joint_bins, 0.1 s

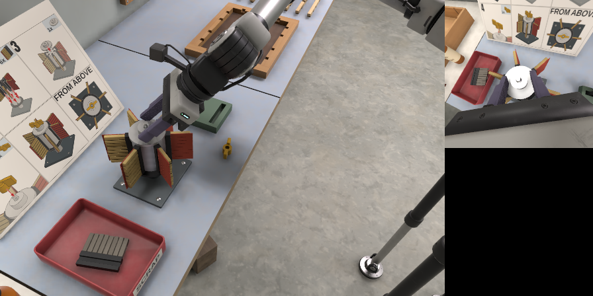R joints 18 98 -96 111 -126 60 70, 739 370 158, 56 41 -71, 60 -80 1, 46. Torso joints 621. Camera 373 729 654, 32 -59 -74, -85 -52 4

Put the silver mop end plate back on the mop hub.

128 128 128 128 128 128 128 121 128
